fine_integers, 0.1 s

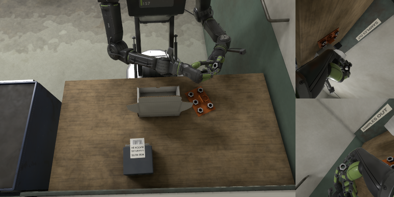R 423 239 1014, -30 95 3, 94 29 15, 16, tips 15 25 124, 15 69 125, 6 44 74, -10 41 66, -22 39 60. L 416 252 1005, 54 -37 76, -71 28 64, 10, tips 15 -29 124, 15 -62 126, 7 -45 63, -10 -42 56, -22 -41 51. Base. Camera 888 -31 1774, -39 -3 -92, 2 100 -4
42290,23926,101394,-8754,-13986,-11057,1621,1501,2539,12441,1521,6945,12512,611,4375,7418,-975,4051,6614,-2159,3873,5982,41641,25217,100482,6877,2922,10920,1007,1543,-2863,12420,1522,-6223,12568,679,-4516,6300,-1032,-4200,5607,-2169,-4121,5109,0,0,0

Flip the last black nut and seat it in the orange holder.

42281,24043,101286,-8770,-13982,-11068,1143,1501,2927,12441,1521,6557,12511,601,4399,7441,-981,4051,6530,-2139,3867,5986,41608,25150,100523,6880,2909,10921,0,1659,-4330,12031,1765,-4723,12138,676,-4518,6290,-1056,-4226,5584,-2126,-4119,5099,-1,1,0
